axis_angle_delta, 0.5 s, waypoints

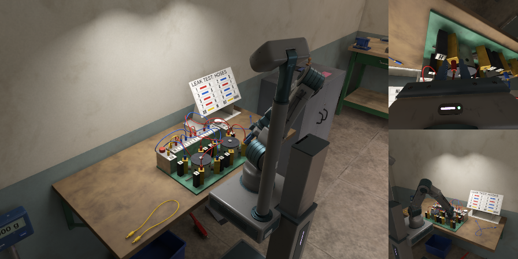R 326 -252 117, 47 28 -84, -53 85 -1, 27. Base. Camera -557 999 1094, 62 -59 -52, -68 -73 1

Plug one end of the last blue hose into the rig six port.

position: -0.5 -0.3 0.9; rotation: -0.42 -0.90 -0.07 0.3; gripper: 2.6
base: 0.0 0.0 0.0
